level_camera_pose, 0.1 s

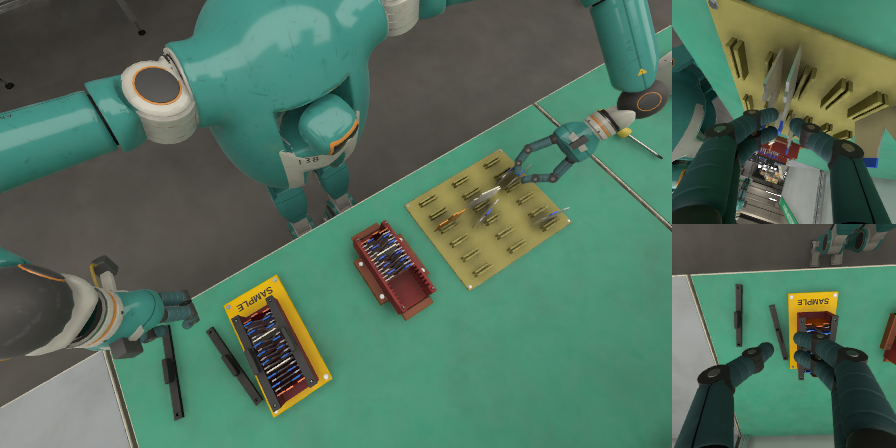R -266 477 22, 0 100 0, 85 0 53, 21, tips 0 -20 145, 12 18 147, -12 18 147. L 439 647 376, -63 74 -26, 61 26 -75, 12, tips 0 15 146, 12 -14 146, -12 -14 146. Base. Camera 713, -3 93 36, 100 3 0
R434619255500600500585500553021t500500500i500500500m500500500 L610662344437574474561526425012t500500500i500500500m500500500 B500500500

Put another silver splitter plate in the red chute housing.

R434619256500600500585500553022i500501500m500501500 L610662344437574474561526425003t500495500i500504500m500505500
